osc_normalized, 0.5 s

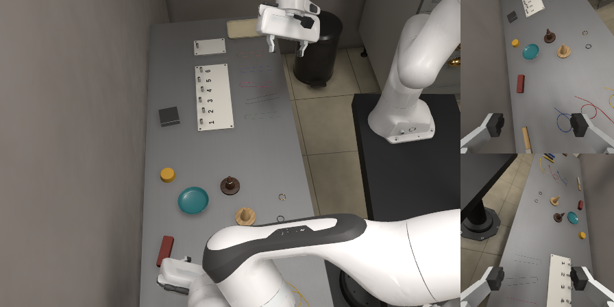R 439 -363 1072, 6 77 -63, 87 26 41, 80. L 621 295 1072, 16 -70 -70, -95 9 -31, 80. Camera 523 591 1944, 6 -56 -83, -100 -5 -4

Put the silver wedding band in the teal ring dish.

[0.074, 0.150, -0.089, 0.035, 0.058, -0.104, -1.00, 0.000, 0.001, 0.000, 0.000, 0.000, 0.000, -1.00]
